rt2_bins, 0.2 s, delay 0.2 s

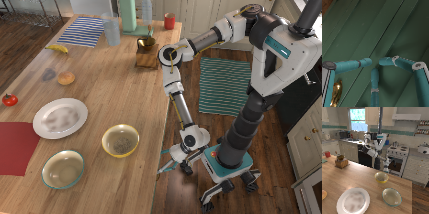R 580 63 7, 69 -6 -72, 67 -34 66, 15, tips 0 -15 200, 13 7 199, -11 5 199. Base. Camera 719 463 971, -25 -60 -76, -93 37 1

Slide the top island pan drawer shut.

0 110 139 136 128 128 128 149 128 119 128 136 132 128 117 133 127 128 128 128
